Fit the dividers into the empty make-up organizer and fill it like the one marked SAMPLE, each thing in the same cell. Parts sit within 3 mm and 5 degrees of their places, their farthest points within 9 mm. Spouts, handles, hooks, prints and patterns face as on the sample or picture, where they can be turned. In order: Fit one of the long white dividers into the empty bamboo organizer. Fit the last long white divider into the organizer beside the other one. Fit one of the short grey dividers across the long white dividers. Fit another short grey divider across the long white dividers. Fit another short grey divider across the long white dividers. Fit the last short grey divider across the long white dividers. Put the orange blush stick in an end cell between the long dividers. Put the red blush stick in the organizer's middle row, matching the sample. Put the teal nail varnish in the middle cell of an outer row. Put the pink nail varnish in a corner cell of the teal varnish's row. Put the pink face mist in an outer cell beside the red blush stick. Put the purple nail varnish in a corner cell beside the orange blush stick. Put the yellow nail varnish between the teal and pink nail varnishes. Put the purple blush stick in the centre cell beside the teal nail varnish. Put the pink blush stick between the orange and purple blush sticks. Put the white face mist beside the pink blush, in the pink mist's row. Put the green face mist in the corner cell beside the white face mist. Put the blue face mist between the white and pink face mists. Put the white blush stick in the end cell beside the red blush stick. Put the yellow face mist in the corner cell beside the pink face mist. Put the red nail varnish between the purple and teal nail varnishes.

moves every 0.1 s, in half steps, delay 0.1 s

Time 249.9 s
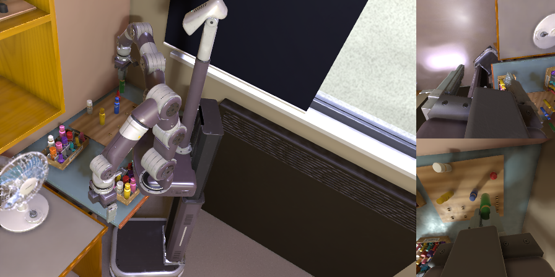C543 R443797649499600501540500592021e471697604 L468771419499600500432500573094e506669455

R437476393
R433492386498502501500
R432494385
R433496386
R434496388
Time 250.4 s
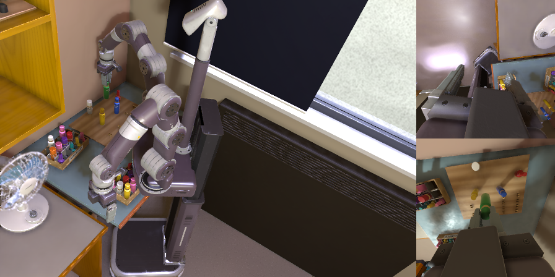C543 R426792621500600501540499591021e465688587 L468771419499600500432500573094e506669455

R434496388
R434496388498502501500
R434498388
R433498386
R433498386
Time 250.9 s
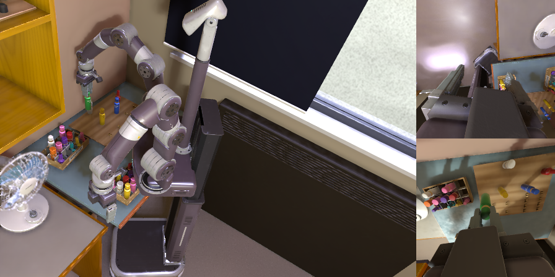C543 R411792594500600501541499591021e457687573 L468771419499600500432500573094e506669455

R434498388
R434498388498502501500
R436498387
R433498386
R434500388
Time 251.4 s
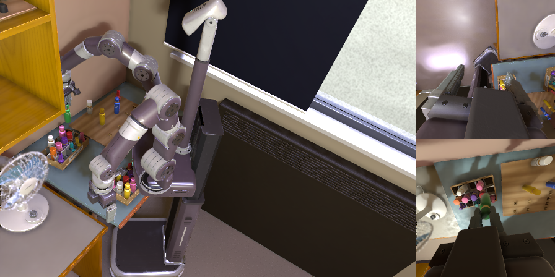C543 R392791562501600501542499591021e448690559 L468772419499600500432500573094e506669455

R435504390
R439512396
R453540418498502504500
R468570442
R484590470498500501500
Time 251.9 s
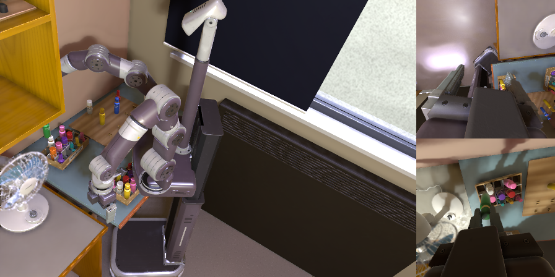C543 R377797537500600500543499590021e436701546 L468772419499600500432500573094e506669455

R494592490
R499574498
R502552499
R502526499
hold
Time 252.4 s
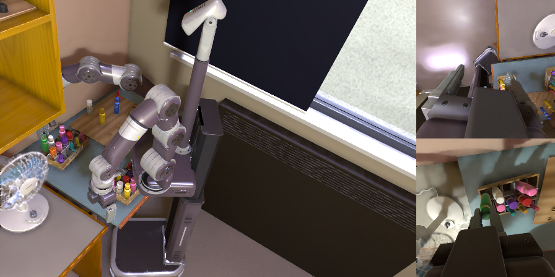C543 R375816534501600500543500590021e429715543 L468772419499600500432500573094e506669455

hold
hold
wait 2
R504498502
R505498504
hold
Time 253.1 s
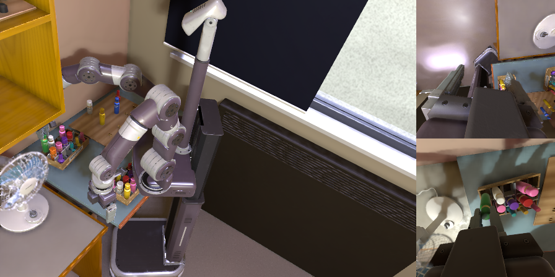C543 R376817534500600500543500590021e429715543 L468772419499600500432500573094e506669455

hold
hold
R500512500
R498526501
R501542502
R501548502
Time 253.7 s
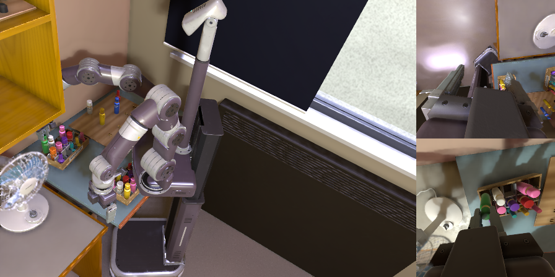C543 R375820534500600500543500590021e428718543 L468772419499600500432499573094e506669455

R503542501
R503532501
R502518499
R503508501500500500510
R503506501
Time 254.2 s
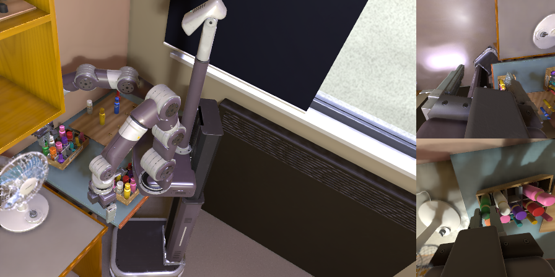C543 R375829534500600500543500590021e426725543 L468772419499600500432499573094e506669455

hold
hold
hold
hold
hold
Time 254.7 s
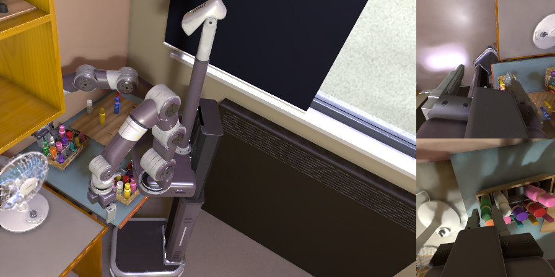C543 R375830534501600500543500590031e426725543 L468772419499600500432500573094e506669455

R503478501
R502456503
R507428512
R518412524
R536418553
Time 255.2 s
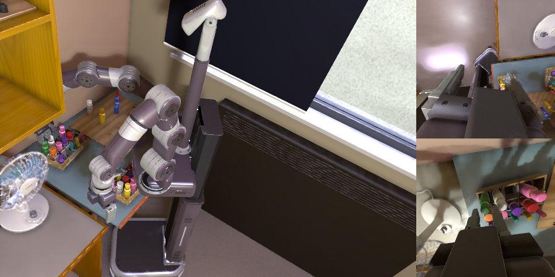C543 R376822535500600500543500590031e428719544 L468772419499600500432500573094e506669455

R554440582500500500500
R564472601
R568498608500500500503
R569512610
R571514609
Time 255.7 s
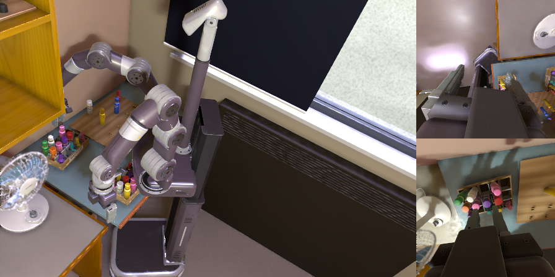C543 R389810556499600499543501590034e438702556 L468772419499600500432499573094e506669455

R571514609e521484563 Le500502500
R571512609
R571512609
R571514609
R573514608
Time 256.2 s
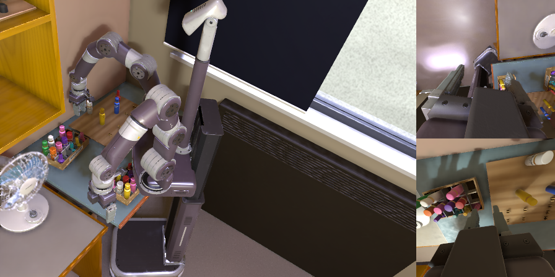C543 R406814585499600499543501590034e445699573 L468772419499600500432499573094e506669455

R571514609
R571514609503500498500
R572514610502500496503
R571514609
R570514607
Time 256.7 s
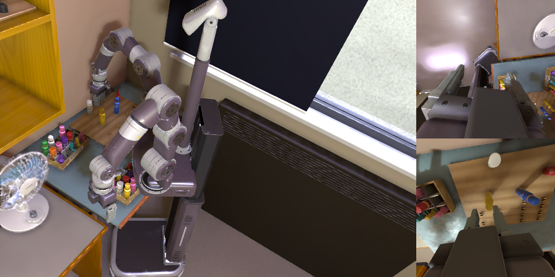C543 R424817613500600499543501590037e453701591 L468771419499600500432499573094e506669455

R566516600
R561518589
R545520564
R526520538
R511512517
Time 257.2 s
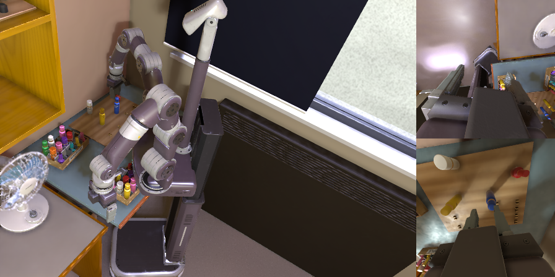C543 R439822637500600499543501590037e462707605 L468771419499600500432499573094e506669455

hold
R502498499
R502498499
hold
hold
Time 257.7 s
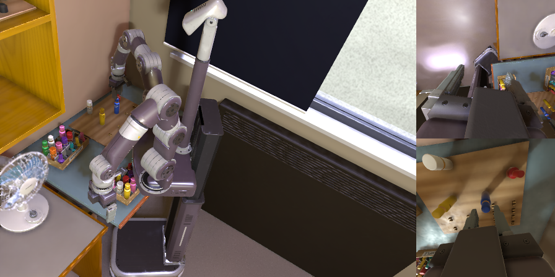C543 R440824639500600500543500590037e463709607 L468771419499600500432500573094e506669455

R501498497
hold
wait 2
R501506497
R502514499
R502522499
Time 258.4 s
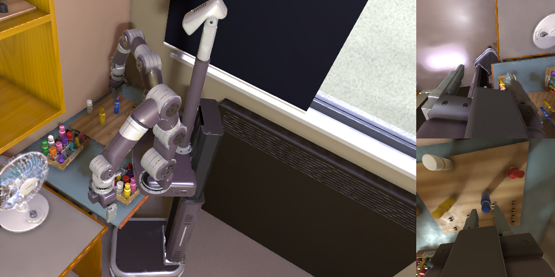C543 R440824639500600500543500590037e462709607 L468771419499600500432500573094e506669455

R502526499
R501524497
R501518497
R502508499
hold
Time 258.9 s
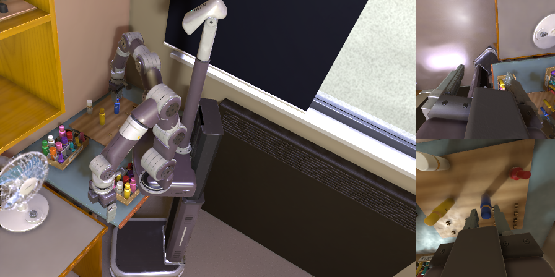C543 R440831639500600500543500590037e461714609 L468771419499600500432500573094e506669455

hold
R501498497500500500478
hold
hold
hold
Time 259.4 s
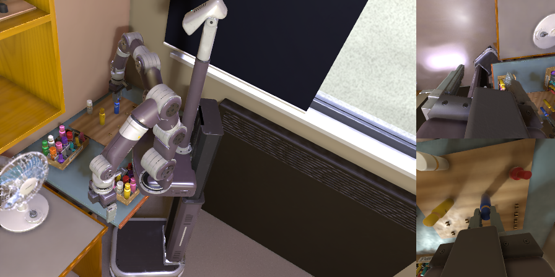C543 R440831639500600500543500590021e461714609 L468771419499600500432500573094e506669455

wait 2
R502478499
R502456499
R502424499
R501400494
R491386482500492500500
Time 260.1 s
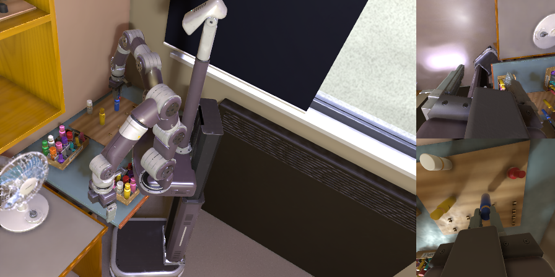C543 R440823639500600500543500590021e463708607 L468771419499600500432500573094e506669455

R478386465500484500500
R460406437500470500500
R444432415499460498500
R432458401499452498500
R427476395498448501500
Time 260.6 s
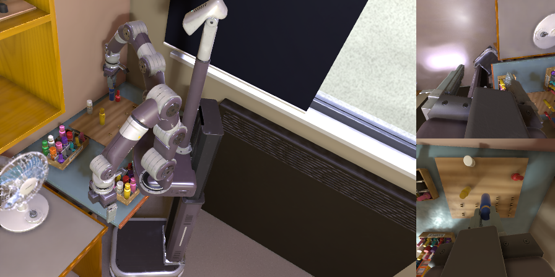C543 R432798627500600501524499597021e465690591 L468771419499600500432500573094e506669455

R427486392498448501500
R427486392498448501500
R429486391498448501500
R429486391498448501500
R427486392498448501500
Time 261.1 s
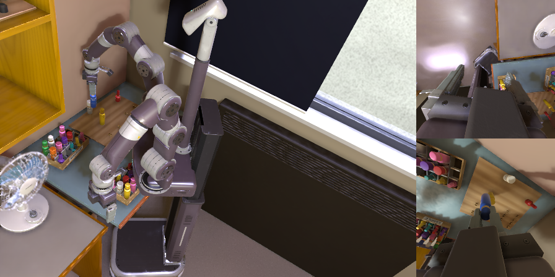C543 R414794600500600501478499598021e457687576 L468771419499600500432500573094e506669455

R427486392497448499500
R427486392498448501500
R427490392498448501500
R430502397498450501500
R436520403498452501500
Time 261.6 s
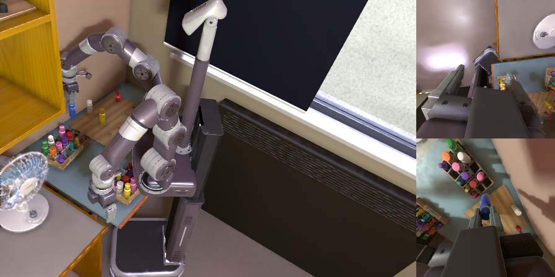C543 R395791572501600501436500577021e448689562 L468772419499600500432500573094e506669455

R448548422498462501500
R464572447498474501500
R480586472499486503500
R493588488499494503500
R500572496
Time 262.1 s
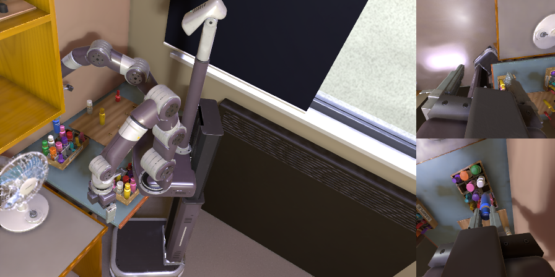C543 R383805554501600500417500555021e436702554 L468772419499600500432500573094e506669455

R502550499
R503526501
hold
hold
hold
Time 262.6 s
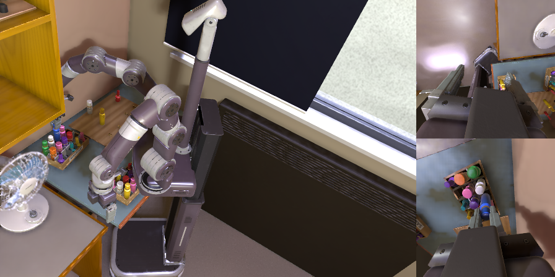C543 R383817554500600500416500555021e432709554 L468772419499600500432500573094e506669455

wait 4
R503512501
R503528501
R501544502498498501500
R501548502
R503542501
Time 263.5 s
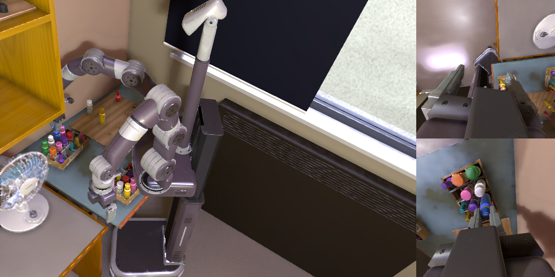C543 R383822554500600500416500554021e430713554 L468772419499600500432499573094e506669455

R502532499
R502520499
R503508501500500500514
R503502501
hold
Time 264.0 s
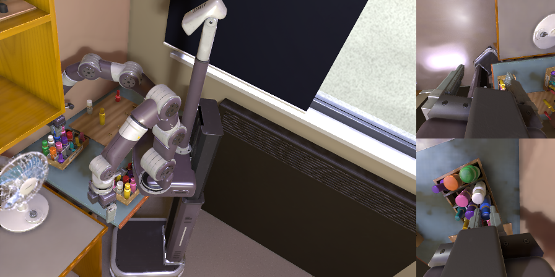C543 R383830554500600500416500554035e428719555 L468772419499600500432500573094e506669455

hold
hold
hold
hold
R503480501
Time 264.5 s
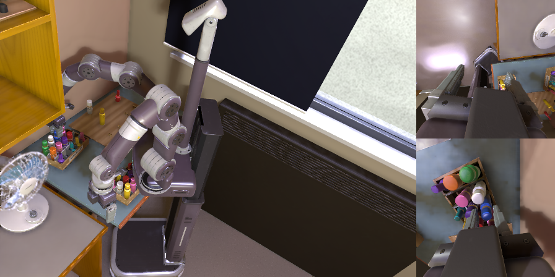C543 R383830554500600500416500554035e428719554 L468772419499600500432500573094e506669455

R503460505500504500500
R508448523500520500500
R518448548500538500503
R526466578500560500500
R531490601500580500500
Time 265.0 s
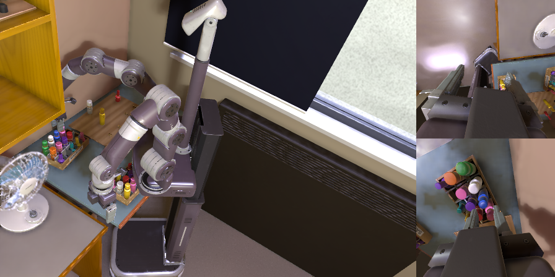C543 R384821559500600500424500565038e431711557 L468772419499600500432500573094e506669455

R534506613500590500500
R534510613500590500500
R537514614500590500500
R537514614502592499503
R534514613502592503500
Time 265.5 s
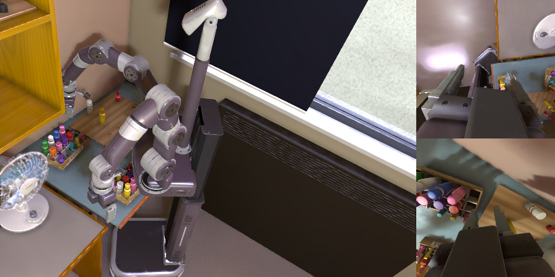C543 R392822587499600499492501600038e435710574 L468772419499600500432500573094e506669455

R531514613504590510500
R531514613504588514500
R532514610505586518503
R529514598503578517500
R524516582500564512500
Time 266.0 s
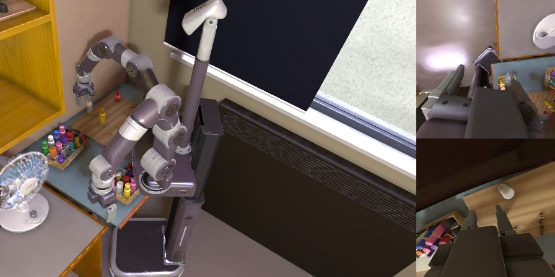C543 R400826617492600503567503574044e442714591 L468771419499600500432500573094e506669455

R515518554500542507500
R509518530499524503500
R505512511
hold
hold
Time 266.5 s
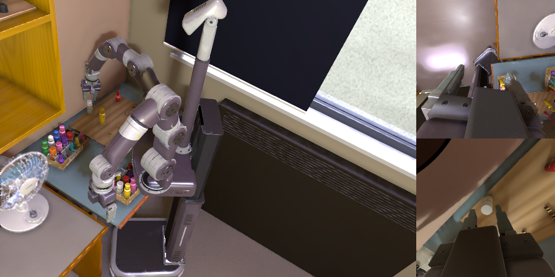C543 R403830630488599506588508546044e445719599 L468771419499600500432500573094e506669455

hold
hold
hold
R501496497
hold
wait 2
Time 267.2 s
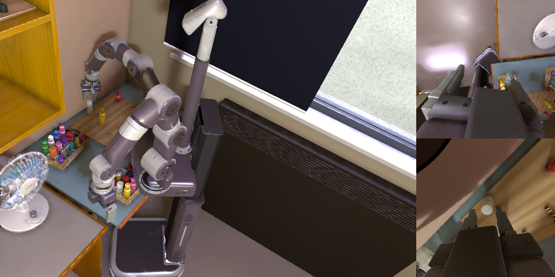C543 R403830629488599506588508546044e445719598 L468771419499600500432500573094e506669455

R503506498
R504516500
R504522500
R502526499
R501522497
R502516499
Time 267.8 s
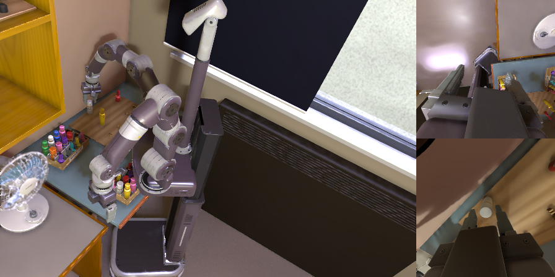C543 R404835629488599506588508546044e444722599 L468771419499600500432500573094e506669455

R502508499501500502500
hold
hold
R502496499500500500477
hold
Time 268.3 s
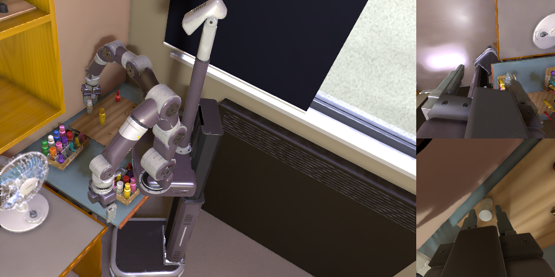C543 R404838629488599507588508546044e443724600 L468771419499600500432500573094e506669455

hold
hold
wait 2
R503480498
R501460494500498500500
R500438481502486499500
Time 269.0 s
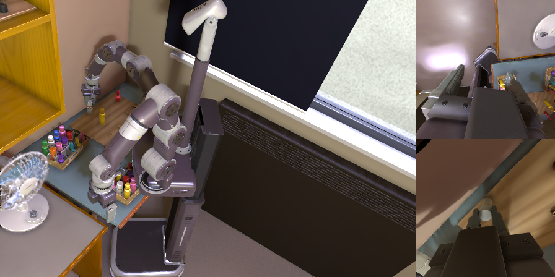C543 R404836629488599506588508546028e444723599 L468771419499600500432500573094e506669455

R499424461502470496500
R499432432504446491500
R499452408502426485500
R498474395498416482500
R495490394495412484500
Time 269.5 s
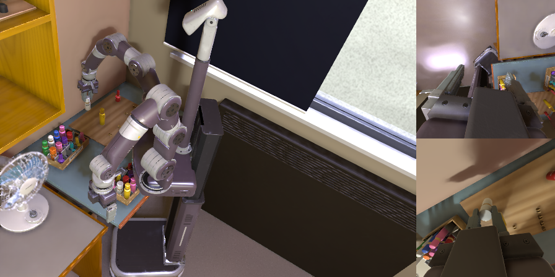C543 R403821616491599505566502575028e445709590 L468771419499600500432500573094e506669455

R494500393491410489500
R495502392488412496500
R494500390488412503500
R494500393488414510500
R493504403489420512500
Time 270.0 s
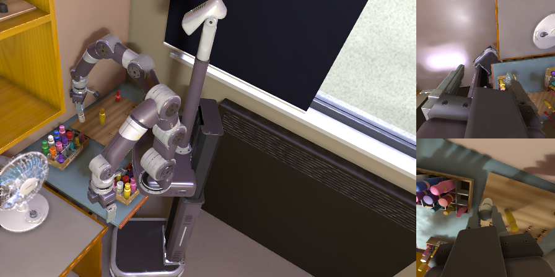C543 R401820589498600495492505600028e441706577 L468771419499600500432500573094e506669455

R494508419492432510500
R496512441496452505500
R499514465498472504500
R502510485499486503500
hold
